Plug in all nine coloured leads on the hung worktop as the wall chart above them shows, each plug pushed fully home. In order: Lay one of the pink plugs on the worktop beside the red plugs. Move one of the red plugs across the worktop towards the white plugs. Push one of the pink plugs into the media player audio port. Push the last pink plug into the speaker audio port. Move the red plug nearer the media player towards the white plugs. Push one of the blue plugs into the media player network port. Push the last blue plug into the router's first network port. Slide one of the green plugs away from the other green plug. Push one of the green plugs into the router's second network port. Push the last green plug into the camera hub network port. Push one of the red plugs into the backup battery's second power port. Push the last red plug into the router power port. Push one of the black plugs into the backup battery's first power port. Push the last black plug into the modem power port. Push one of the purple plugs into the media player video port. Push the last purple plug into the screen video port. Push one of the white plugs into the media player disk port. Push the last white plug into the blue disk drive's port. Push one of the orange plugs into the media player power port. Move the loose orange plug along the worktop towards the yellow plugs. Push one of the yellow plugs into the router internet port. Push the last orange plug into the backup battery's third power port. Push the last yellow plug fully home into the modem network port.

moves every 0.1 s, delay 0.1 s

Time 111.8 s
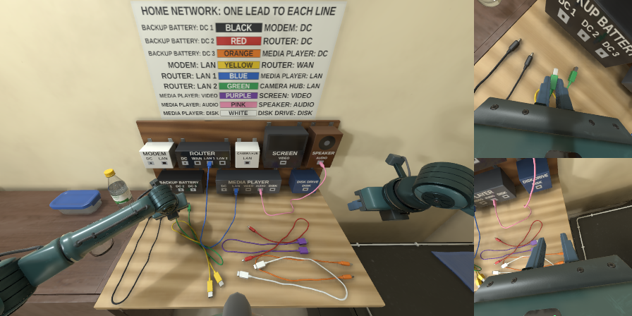C535 R586597327500587550600500501030e635550242 L440636352485586549589490544012e395588272 E500534

L521479484506505484500
L521480492506505483500
L520482496506505483500e488493488
L521482498506506483500
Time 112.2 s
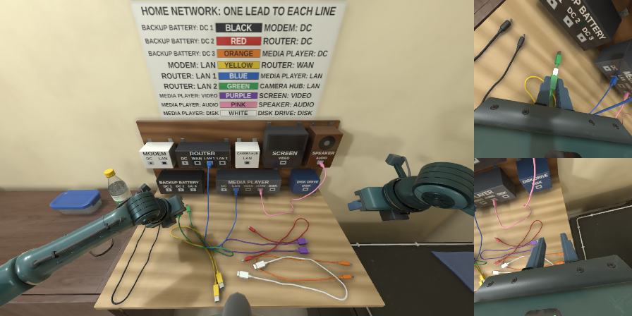C535 R586597327500587550600500501030e635550242 L448627344508582557587466536012e388587263 E500534

L521482500506506483500
L521483500506506483500
L520483502505505483500
L520483503504505482500
